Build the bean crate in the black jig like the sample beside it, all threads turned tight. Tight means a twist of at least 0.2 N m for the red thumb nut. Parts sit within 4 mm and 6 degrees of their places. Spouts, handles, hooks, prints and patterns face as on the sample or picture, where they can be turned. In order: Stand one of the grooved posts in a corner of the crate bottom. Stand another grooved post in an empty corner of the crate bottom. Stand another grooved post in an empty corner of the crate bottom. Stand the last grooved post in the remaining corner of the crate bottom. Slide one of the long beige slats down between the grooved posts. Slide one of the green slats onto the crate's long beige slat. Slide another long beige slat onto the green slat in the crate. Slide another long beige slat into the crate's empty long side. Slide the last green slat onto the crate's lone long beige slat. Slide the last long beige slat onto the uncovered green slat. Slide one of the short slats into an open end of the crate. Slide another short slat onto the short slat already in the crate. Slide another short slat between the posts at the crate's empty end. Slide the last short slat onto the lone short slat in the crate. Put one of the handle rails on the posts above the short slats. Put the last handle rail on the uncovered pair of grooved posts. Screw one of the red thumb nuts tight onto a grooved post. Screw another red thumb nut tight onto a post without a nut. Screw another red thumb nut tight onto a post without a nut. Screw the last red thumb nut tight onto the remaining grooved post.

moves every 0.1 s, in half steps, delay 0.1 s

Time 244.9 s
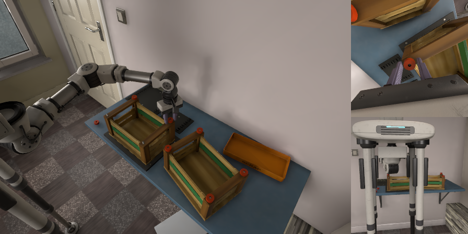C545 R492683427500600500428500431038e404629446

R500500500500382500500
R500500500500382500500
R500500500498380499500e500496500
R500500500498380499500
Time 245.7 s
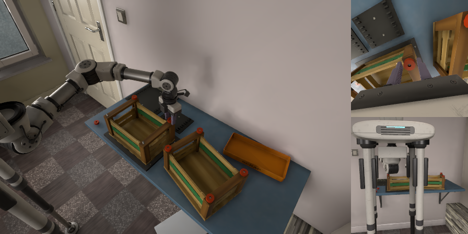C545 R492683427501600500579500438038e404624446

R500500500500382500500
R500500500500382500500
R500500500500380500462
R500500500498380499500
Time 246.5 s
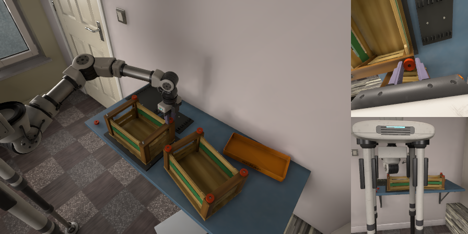C545 R492683428500600500562500578027e404618444

R500500500500576500500
R500500500500610500500e499524507
R500500500500618500500
R500500500500618500500
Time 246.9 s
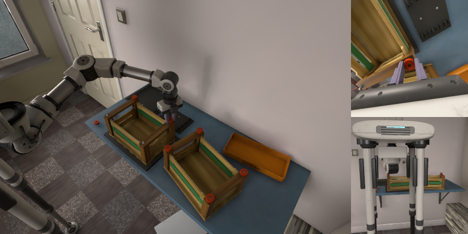C545 R492683428500600500594500534027e404622445

R500500500500620500500
R500500500500620500500
R500500500501618498500
R500500500501618498500
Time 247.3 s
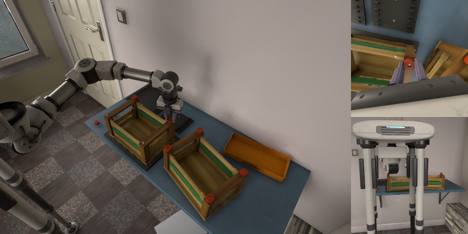C545 R492683428500600500587500451027e404625446

R498500499500620500500
R498500499500620500500
R498500499500620500500
R500500500500618500500
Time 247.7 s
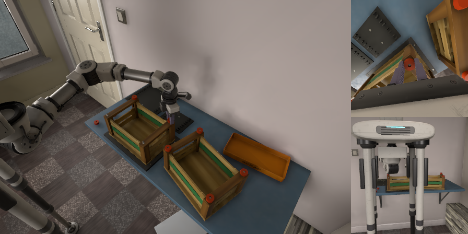C545 R492683427500600500520500402027e404627446

R500500500500618500500
R500500500500620500500
R499500502500620500500
R499500502500618500500
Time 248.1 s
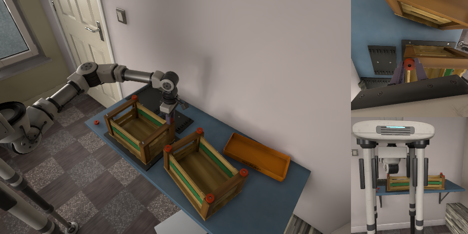C545 R492683427500600499438500421027e404630446

R499500502500618500500
R500500500500620500500
R500500500500620500500
R500500500500620500500
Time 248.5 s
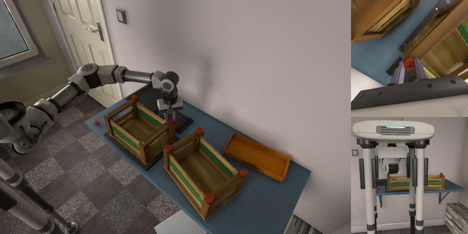C545 R492683427499600500400499495027e405631446

R499500502500618500500
R500500500500618500500
R500500500500620500511
R502500501500620500500
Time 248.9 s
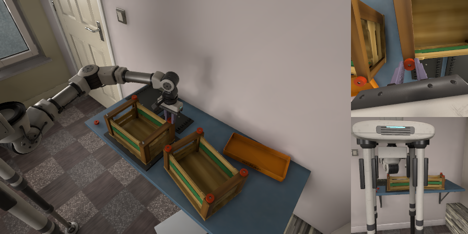C545 R492683427499600500431499572027e405633446

R502500501500618500500
R500502500500590500500
R498502499500544500500
hold
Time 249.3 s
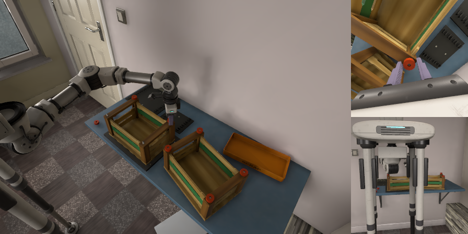C545 R492684428499600500496499600038e405633446

hold
hold
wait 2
R500500500500492500500
R500498500500454500500
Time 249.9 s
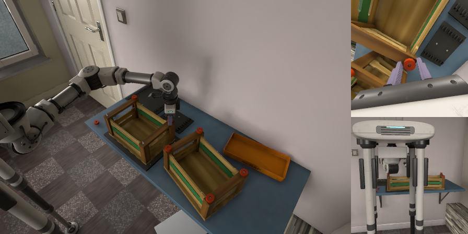C545 R492684427499600500497500600038e405633446

R500498500500410500500e500502500
R500498500500386500500
R500500500498382499500
R500500500498380499500
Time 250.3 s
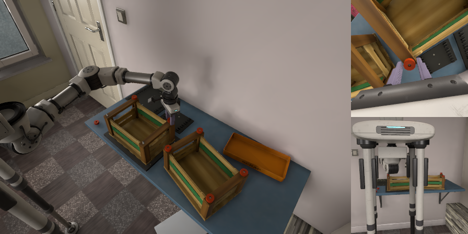C545 R492683427499600500438499578038e405633446

R500500500500380500500
R500500500500380500500
R501500498500382500500
R500500500500382500500
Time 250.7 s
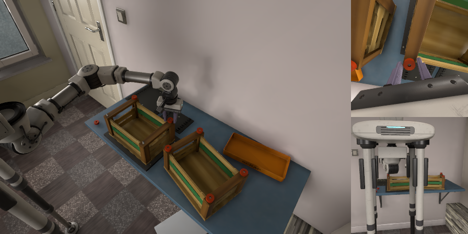C545 R492683427500600500400500503038e404631446

R500500500500382500500
R502500501498380499500
R502500501498380499500
R500500500500380500500e497494500
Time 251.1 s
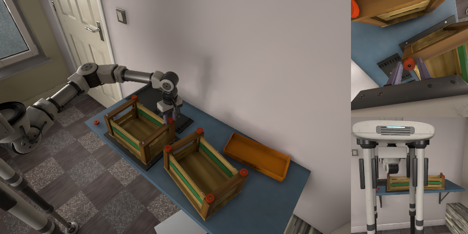C545 R492683427501600500432500426038e404629446

R500500500500382500500
R500500500500382500500
R499500502500380500500
R500498500498380499500
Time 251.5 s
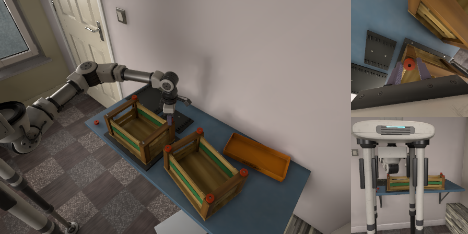C545 R492683428500600500512500401038e404627446

R500498500498382499500
R500500500500382500500
R500500500500380500500
R500500500500380500500e503492497
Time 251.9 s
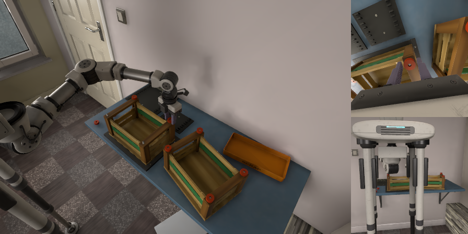C545 R492683428501600501583500444038e404624445

R500500500499382502500
R500500500499382502500
R500500500500380500462
R500500500500380500500
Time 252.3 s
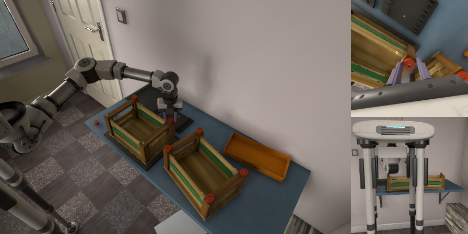C545 R492683428500600501596500527038e404621445

R500500500500390500500
R500500500500430500500
R500500500500480500500
R500500500500542500500
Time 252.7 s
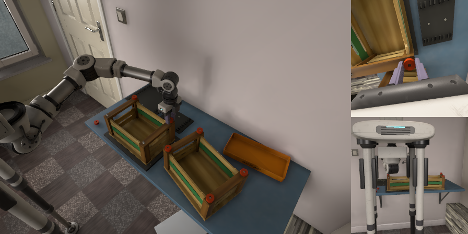C545 R492683428499600500562500578029e404619444

R500500500500592500500
R500500500500614500500
R500500500500618500500
R500500500500620500500
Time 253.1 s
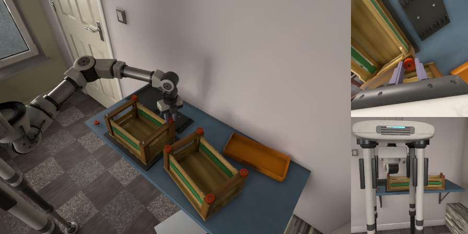C545 R492683428500600501597500526029e404622445

R500500500500620500500
R500500500500620500500
R500500500500618500500
R500500500500618500500
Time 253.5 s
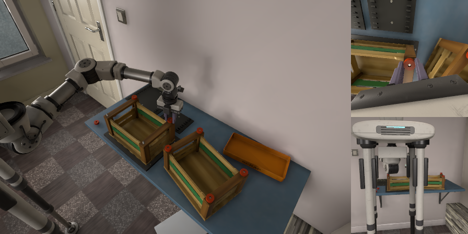C545 R492683428500600500582500443029e404625446

R498500499500620500500
R498500499500620500500
R498500499500620500500
R500500500500618500500
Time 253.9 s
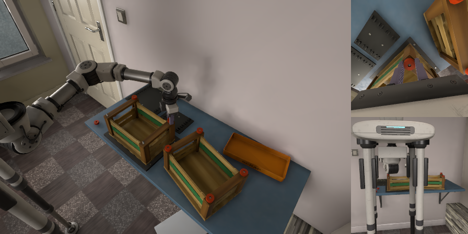C545 R492683427500600500511500401029e404628446

R500500500500618500500
R500500500500620500500
R500500500500620500500
R500500500500618500500
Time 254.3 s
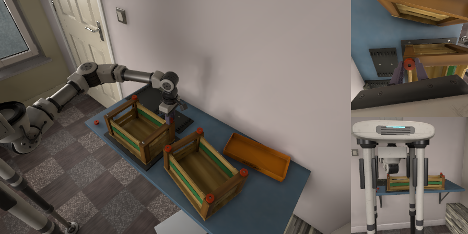C545 R492683427500600500431500427029e404630446

R500500500500618500500
R500500500500620500500
R500500500500620500500
R500500500500620500500
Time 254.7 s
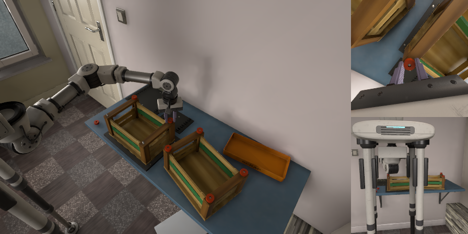C545 R492684427500600499400500504029e405631446

R500500500500620500500
R500500500500618500500
R500500500500618500500
R500500500500620500500
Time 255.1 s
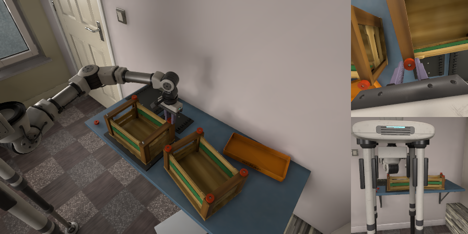C545 R492684427499600500438500578029e405633446

R500500500500612500500
R500500500500572500500
hold
R500500500500506500500
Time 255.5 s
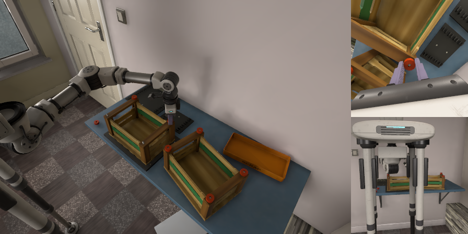C545 R492684427499600500497500600028e405633446

hold
hold
R500500500500520500500
R500500500500538500500e503510500
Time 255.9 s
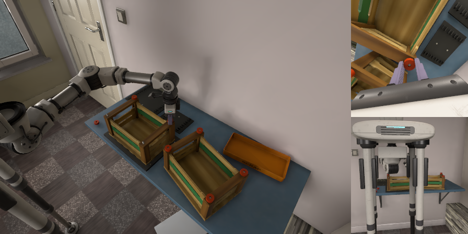C545 R492684427499600500499500600028e405633446

R500500500500530500500
hold
hold
hold
